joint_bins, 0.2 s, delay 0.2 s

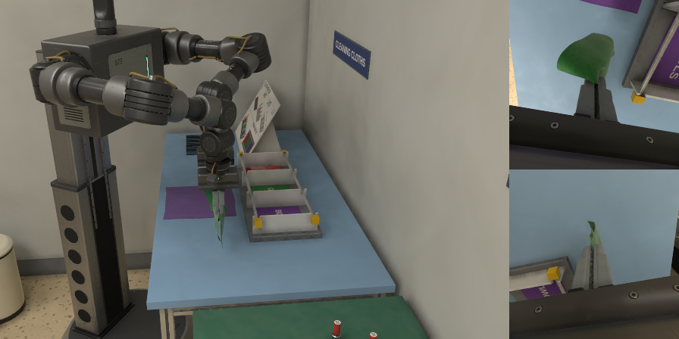R joints 94 19 -111 102 -70 0 52, 496 -142 973, 0 0 -100, -86 -51 0, 2. L joints 96 -3 -111 104 -68 0 136, 416 -4 973, 0 0 -100, 86 50 0, 2. Torso joints 835. Base. Camera 1083 -1252 1662, -36 84 -41, 92 40 1

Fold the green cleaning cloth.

126 135 127 146 127 119 139 3 124 120 130 134 126 123 142 12 128 128 128 128
